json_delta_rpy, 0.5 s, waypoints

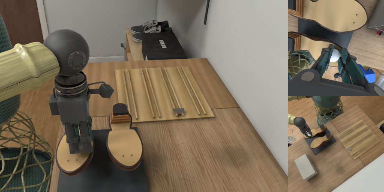R 546 -408 178, 2 1 -100, 16 -99 -1, 24. Base. Camera 694 -889 655, -1 82 -58, 100 3 3

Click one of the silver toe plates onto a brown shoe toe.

{"arm": {"position": {"x": -10.1, "y": -31.8, "z": -3.7}, "rotation": {"roll": -0.5, "pitch": 0.4, "yaw": 0.0}, "grip": 0.12}, "base": {"forward": 0.1, "left": 0.0, "turn_left": 0.0}}
